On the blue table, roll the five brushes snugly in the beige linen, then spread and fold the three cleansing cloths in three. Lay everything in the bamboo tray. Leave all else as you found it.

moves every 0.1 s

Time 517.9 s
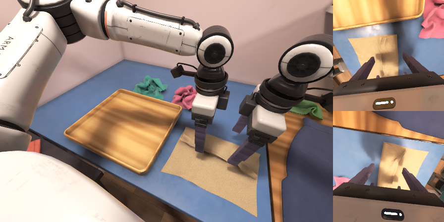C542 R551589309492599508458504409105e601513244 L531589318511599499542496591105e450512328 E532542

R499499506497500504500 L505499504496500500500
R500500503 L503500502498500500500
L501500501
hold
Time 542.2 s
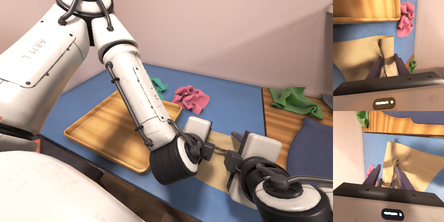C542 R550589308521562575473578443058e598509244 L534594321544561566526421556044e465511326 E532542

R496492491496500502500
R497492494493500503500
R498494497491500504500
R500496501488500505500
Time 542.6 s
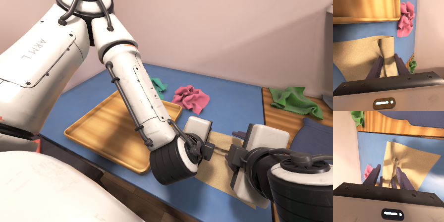C542 R549586306518572567470569435058e600505240 L534594321544561566526421556044e465511326 E532542

R501498503486500506500e505492488
R501498504486500507500
R500497504486500507500
R501497503485500507500
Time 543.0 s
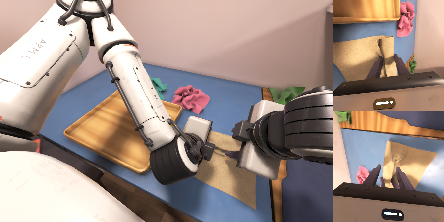C542 R549585308510586550463550421058e602503236 L534594321544561566526421556044e465511326 E532542

R501497503485500507500
R501497503486500507500
R500497504486500507497
R500498504485500507497
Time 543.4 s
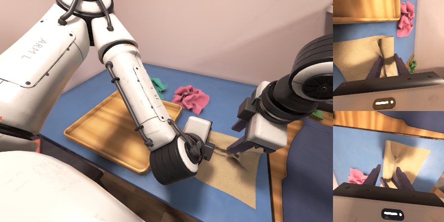C542 R549583309500596529459526413058e603506238 L534594321544561566526421556044e465511326 E532542

R500499504485500507500e494508513
R500501504486500506500
R501502504486500506500
R501503504485500507500
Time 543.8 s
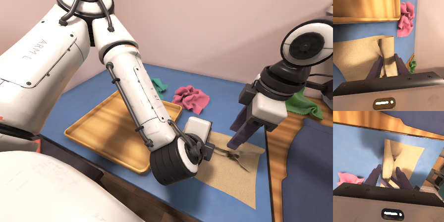C542 R549584311489599506458501409055e600511244 L534594321544561566526421556044e465511326 E532542

R501503505485500507500
R500503505486500506500
R501503505486500506500
R501503505486500506500
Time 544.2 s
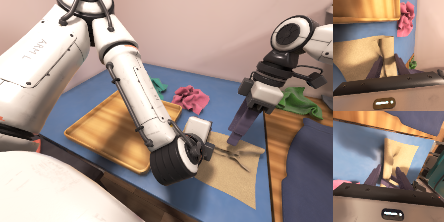C542 R550585313479596483459476412055e593519253 L534594321544561566526421556044e465511326 E532542

R501502505486500506497
R501502505487500506500
R501502505488500506500
R501501504491501504500
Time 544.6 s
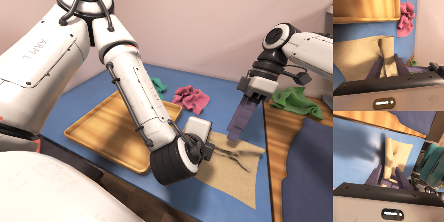C542 R550586315470589465463455419052e579528263 L534594321544561566526421556044e465511326 E532542

R500500503494501502500
R501500501
hold
hold
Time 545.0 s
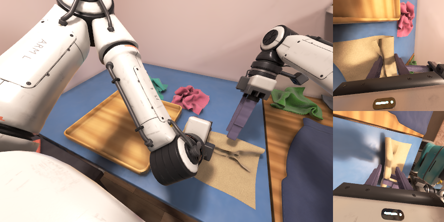C542 R550586315469587462463452420052e571531266 L534594321544561566526421556044e465511326 E532542

R500500501500500500500
hold
hold
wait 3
R500499500
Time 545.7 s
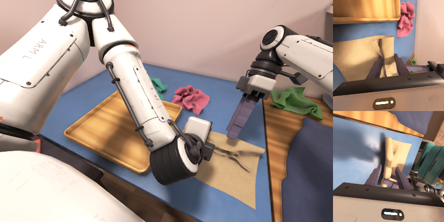C542 R550586316469587462463452421052e570531266 L534594321544561566526421556044e465511326 E532542

hold
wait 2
R500501500
R500503499
R499506497
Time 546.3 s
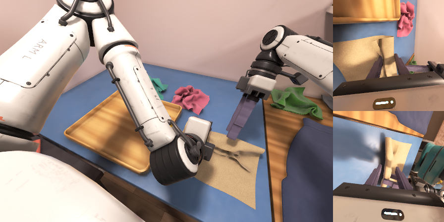C542 R550586315469587462463452420052e571531266 L534594321544561566526421556044e465511326 E532542

R499507497
R498507497
R498508496
R498508496 L500500500500500500497
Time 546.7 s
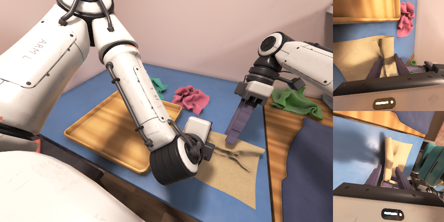C542 R549590314469587462463452421052e576532265 L534594321544561566526421556043e465511326 E532542

R498508496
R498508496e508499496
R498508496
R499507496
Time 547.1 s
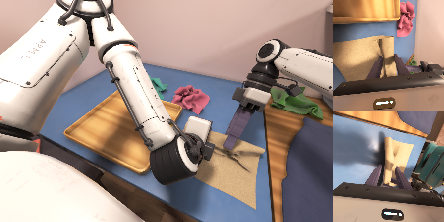C542 R548593312469587462463452420052e579532263 L534594321544561566526421556043e465511326 E532542

R499507496
R499505497
R499503499
R499502499
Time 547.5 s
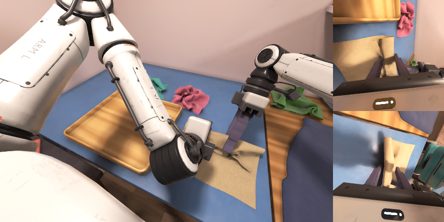C542 R548595311469587462463452421052e581532263 L534594321544561566526421556043e465511326 E532542

hold
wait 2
R500500500500500500497
hold
hold
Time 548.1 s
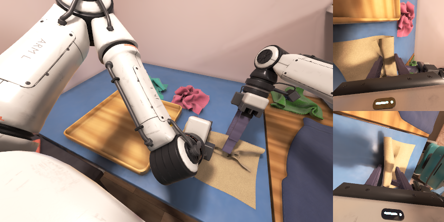C542 R547596311469587462463452421049e582532263 L534594321544561566526421556043e465511326 E532542

hold
R500500500500500500497
hold
R500500500500500500497
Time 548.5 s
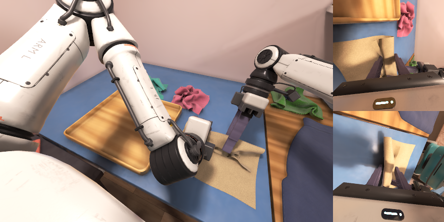C542 R547596311469587462463452421043e582532263 L534594321544561566526421556043e465511326 E532542

hold
R500500500500500500497
hold
R500500500500500500497
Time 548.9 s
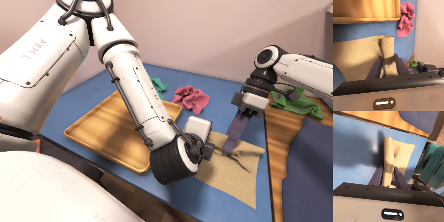C542 R547596311469587462463452421037e582532263 L534594321544561566526421556043e465511326 E532542

hold
R500500500500500500497
hold
R500500500500500500497
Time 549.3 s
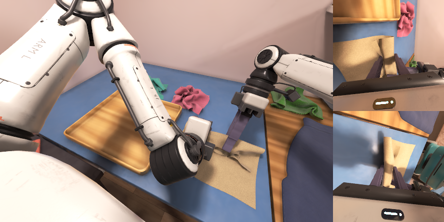C542 R547596311469587462463452421031e582532263 L534594321544561566526421556043e465511326 E532542

hold
R500500500500500500497
hold
R500500500500500500497
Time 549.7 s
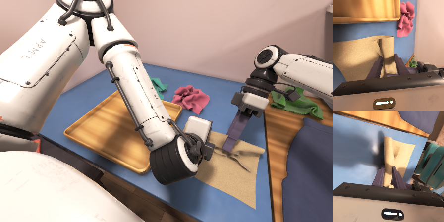C542 R547596311469587462463452421025e582532263 L534594321544561566526421556043e465511326 E532542

hold
R500500500500500500497
hold
hold
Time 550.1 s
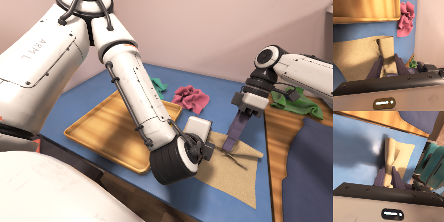C542 R547596311469587462463452421023e582532263 L534594321544561565526421556043e465511326 E532542

R500500500500500500497
hold
R500500500500500500497 L500500500500500499497
hold
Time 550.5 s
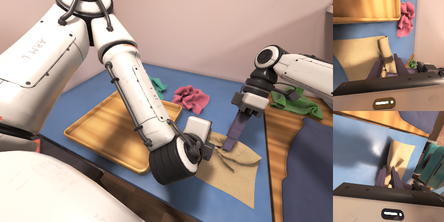C542 R548596311469587462463452421017e582532263 L534594321544561565526421556039e465511326 E532542

R500500500500500500497 L500500500
L500500500500500500497
hold
L500500500500500500497
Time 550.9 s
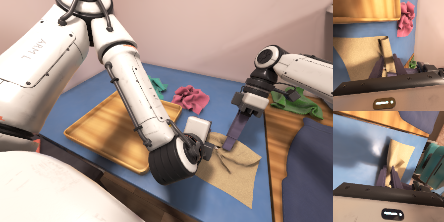C542 R548596311469587462463452421015e582532263 L533594321544561565526421556032e465511326 E532542

hold
L501500500501500500497
hold
hold
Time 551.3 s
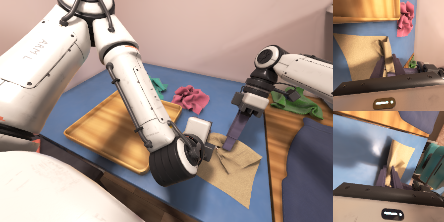C542 R548596311469587462463452421015e582532263 L534594321544561566526421556029e465511326 E532542

hold
hold
hold
R499500500500500500531
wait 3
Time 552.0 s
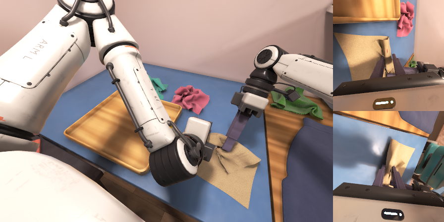C542 R547596311469587462463452421036e582532263 L534594321544561566526421555029e465511326 E532542

hold
hold
hold
hold
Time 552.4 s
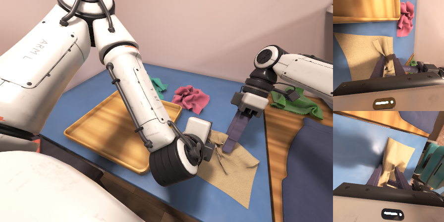C542 R547596311469587462463452421046e582532263 L534594321544561566526421555029e465511326 E532542

hold
hold
hold
hold
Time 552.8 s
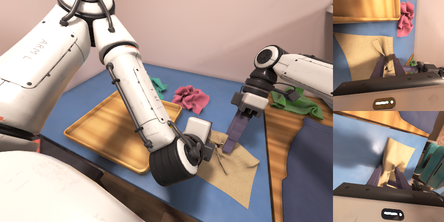C542 R547596311469587462463452421046e582532263 L534594321544561566526421555029e465511326 E532542

hold
hold
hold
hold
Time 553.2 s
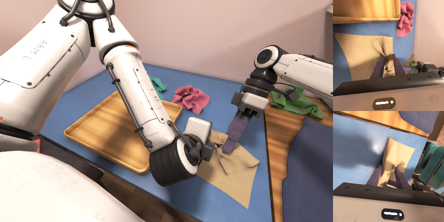C542 R547596311469587462463452421046e582532263 L534594321544561566526421555029e465511326 E532542

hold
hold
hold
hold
